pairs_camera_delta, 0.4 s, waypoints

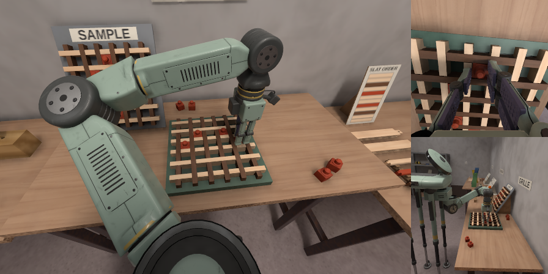R 110 -6 494, 0 68 73, 20 71 -67, 27. Base. Head -7 47. Camera 415, 0 -68 -73

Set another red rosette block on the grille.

position x=-41 y=-61 z=+13 rotation rx=+0.1 ry=-1.8 rz=-1.8 | head pan=-0.1 tilt=+0.0
